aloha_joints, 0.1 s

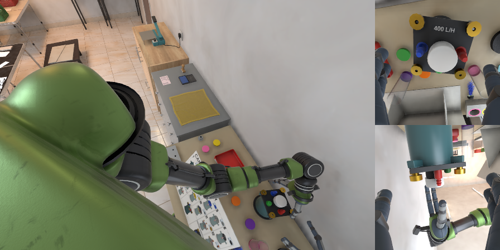R joints 52 -4 73 -94 78 -26, 424 -299 168, 36 91 -18, -93 37 1, 126, tips 0 -75 146, 12 74 147, -12 74 147. L joints -37 30 68 40 -98 95, 491 -176 226, 0 1 -100, -62 -78 0, 126, tips 0 75 145, 12 -74 147, -12 -74 147. Torso joints 759. Base. Head 44 55. Camera 86 47 994, 42 40 -82, 69 -72 0
[-0.645, 0.531, 1.192, 0.701, -1.706, 1.650, 1.00, 0.000, 0.075, 0.145, 0.012, -0.074, 0.147, -0.012, -0.074, 0.147, 0.915, -0.067, 1.283, -1.646, 1.364, -0.448, 1.00, 0.000, -0.075, 0.146, 0.012, 0.074, 0.147, -0.012, 0.074, 0.147, 0.759, 0.000, 0.000, 0.000, 0.764, 0.953]

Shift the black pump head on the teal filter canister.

[-0.662, 0.553, 1.136, 0.700, -1.678, 1.623, 1.00, 0.000, 0.075, 0.145, 0.012, -0.074, 0.147, -0.012, -0.074, 0.147, 0.935, -0.043, 1.261, -1.696, 1.400, -0.476, 1.00, 0.000, -0.075, 0.146, 0.012, 0.074, 0.147, -0.012, 0.074, 0.147, 0.759, 0.000, 0.000, 0.000, 0.764, 0.953]
